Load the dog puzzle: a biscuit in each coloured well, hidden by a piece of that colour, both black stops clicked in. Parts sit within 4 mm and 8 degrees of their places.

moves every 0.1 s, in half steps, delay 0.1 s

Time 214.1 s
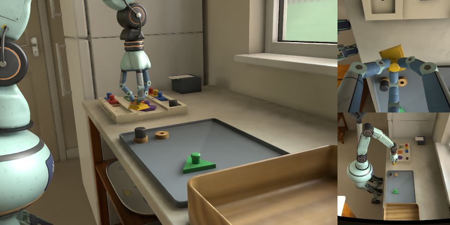C515 R472555508501600500598499478015t500485646i514508646m487507645e423429473

R445504589502528501500
R450510583499526502500
R461522566501520503500
R474534548502514501500
R487534523502508501500
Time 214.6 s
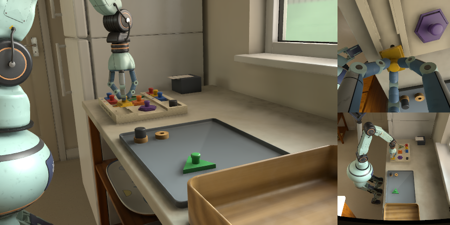C515 R460559528500600500591500459015t500485646i514508646m487508645e424432482

R494528508
R499516502
hold
hold
hold
R503500499500502500500
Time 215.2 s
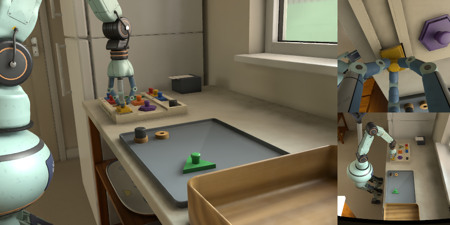C515 R459563529500600500590500457015t500485646i514508646m487508645e426433484

R504502500
R503508499500502500500
R500512500i482491490m516491491
R500514500
R500514500
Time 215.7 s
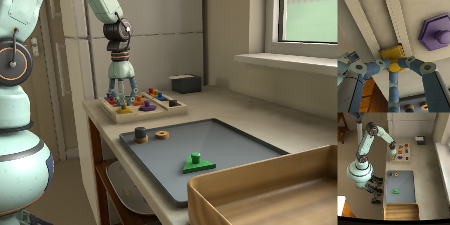C515 R459565529500600500590500456015t500485646i514508646m487508645e428434486

R500510500
hold
hold
R496502509
R491502520
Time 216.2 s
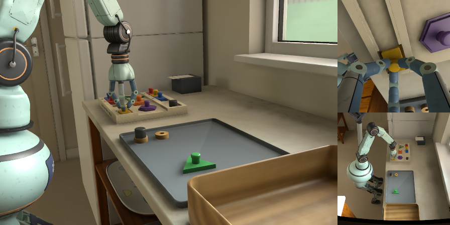C515 R459566529500600500590500456015t500485646i514509646m487508646e428434486

R485504537
R480504555
R472502566
R470502576
R469504578
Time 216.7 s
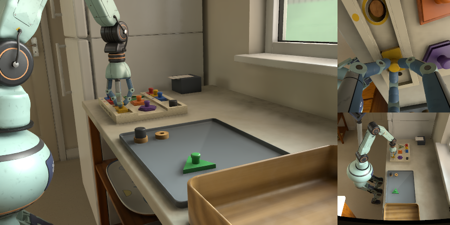C515 R453566544500600500590500456015t500485646i514509646m486508646e428437494

R469504574
R471502568
R476504557
R484504541
R489502528
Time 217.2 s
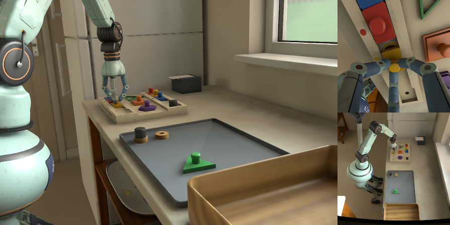C515 R446566560500600500590500456015t500485645i514509646m486508646e426441503

R493504515
R498504505
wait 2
Rt500507497i491494496m509495496
Rt500501500i499500500m501500500
Rt500498500i502501500m498501500
Rt500496500i503502500m497502500
Rt500496500i504502500m496502500
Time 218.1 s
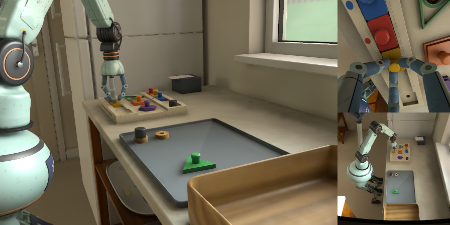C515 R446566562500600500590500456020t500483646i516510646m484509646e426442504

hold
Rt500497500i502501500
Rt500497500m498501500
R500494500i501500500
R500482500i502500500m499501500
R502470490t500492500i507503500m493504500
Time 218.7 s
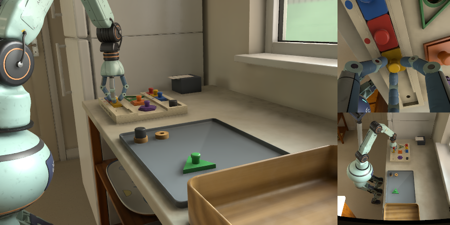C515 R446566562499600500590501456028t500478646i519512646m481511646e426441503

R510458474500496500500
R519460447500494500500
R527476420500492500500
R533490403500490500500
R535498397498488499500
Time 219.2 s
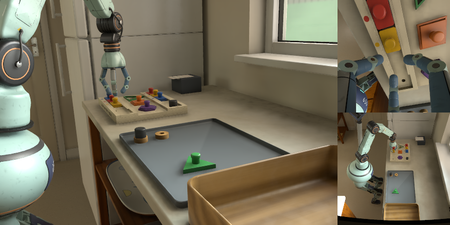C515 R451557548500600501592501461043t500470646i525515646m474515646e424434489

R536500396498488499500
R535500397498490499500
R535502397498490499500
R535502397498488499500
R536502396498488499500
